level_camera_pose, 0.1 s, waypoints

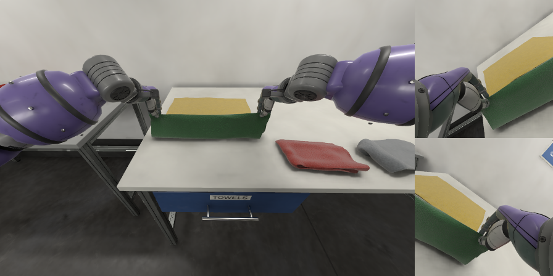R 199 256 441, 0 97 24, 1 -24 97, 1, tips 16 42 123, 21 59 125, 4 57 125, -12 53 122. L -184 257 443, 0 97 24, 0 24 -97, 2, tips 16 -40 123, 21 -58 125, 4 -57 125, -12 -52 122. Base. Head 0 40. Camera 1170, 0 65 76, 100 0 0
R550564360500597524501476597001t500500500i500500500m500500500r500500500 L454564361500597524500524403002t500500500i500500500m500500500r500500500 B500500500 E500500

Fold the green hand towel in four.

R550567357500598521501479598000t500512495i499490497m500497498r500501500 L454567357500598521500521402000t501487495i499509496m500503499 B500499500 E502500
